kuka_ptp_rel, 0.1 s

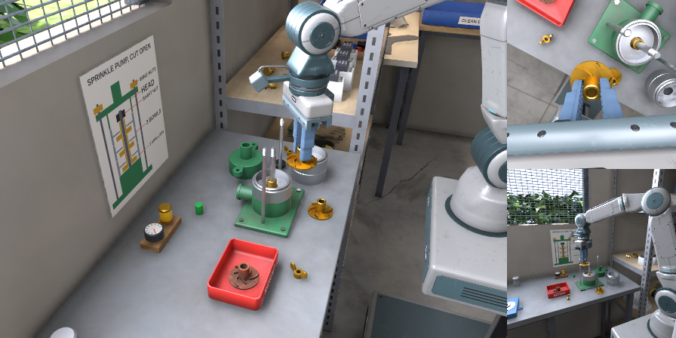R joints -14 12 22 96 -5 72 -2, 448 245 212, 0 0 -100, 62 -79 0, 20. Torso joints 441. Base. Camera 303 912 629, 28 -78 -56, -94 -34 1

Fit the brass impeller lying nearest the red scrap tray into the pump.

PTP_REL {A1 1.19, A2 0.68, A3 -0.47, A4 -2.90, A5 -0.13, A6 2.25, A7 -3.30}
GRIP(0.0)
